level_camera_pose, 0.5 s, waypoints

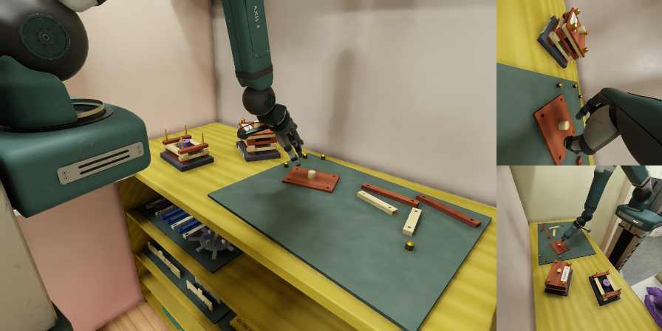R 138 330 762, 45 88 -11, 30 -4 95, 23, tips 15 20 125, 15 73 125, 6 43 74. Base. Camera 424, 0 42 91, 100 1 0
R534582441545588489530496595023t500500500i500500500m500500500 B500500500

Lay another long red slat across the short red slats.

R579590426530593481563496578023
